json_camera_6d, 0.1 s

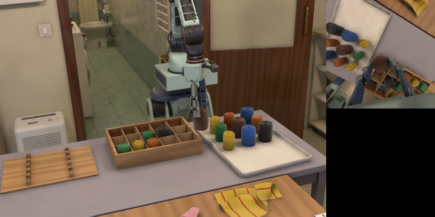R 140 -1 1561, 12 93 36, -48 37 -80, 56. Base. Camera 801, -5 -92 -39
{"arm": {"position": [0.140, -0.001, 1.561], "rotation": [0.871, 0.075, -0.486, -0.477, 0.367, -0.799], "gripper": 0.056}, "base": [0.000, 0.000, 0.000]}

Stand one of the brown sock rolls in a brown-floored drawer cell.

{"arm": {"position": [0.087, 0.001, 1.561], "rotation": [0.871, 0.077, -0.485, -0.477, 0.366, -0.799], "gripper": 0.052}, "base": [0.000, 0.000, 0.000]}
